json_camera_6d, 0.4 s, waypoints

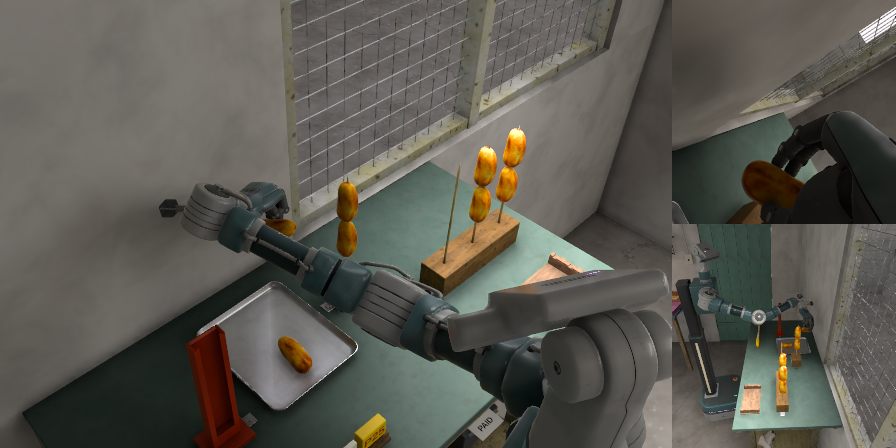R -120 3 1303, 32 56 76, 28 -82 49, 30, tips 15 25 124, 24 70 125, 7 69 125, -10 42 56, -22 42 51. Base. Camera 1930, 0 -74 -67
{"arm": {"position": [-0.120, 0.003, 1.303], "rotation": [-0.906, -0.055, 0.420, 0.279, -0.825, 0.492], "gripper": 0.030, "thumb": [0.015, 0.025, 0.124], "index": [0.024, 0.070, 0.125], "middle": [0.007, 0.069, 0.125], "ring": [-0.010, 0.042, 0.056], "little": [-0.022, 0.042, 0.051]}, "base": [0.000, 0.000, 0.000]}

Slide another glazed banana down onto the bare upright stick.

{"arm": {"position": [-0.036, -0.103, 1.261], "rotation": [-0.805, 0.313, 0.504, -0.075, -0.896, 0.437], "gripper": 0.015, "thumb": [0.016, 0.035, 0.122], "index": [0.023, 0.064, 0.124], "middle": [0.006, 0.065, 0.124], "ring": [-0.010, 0.042, 0.056], "little": [-0.021, 0.042, 0.051]}, "base": [0.000, 0.000, 0.000]}
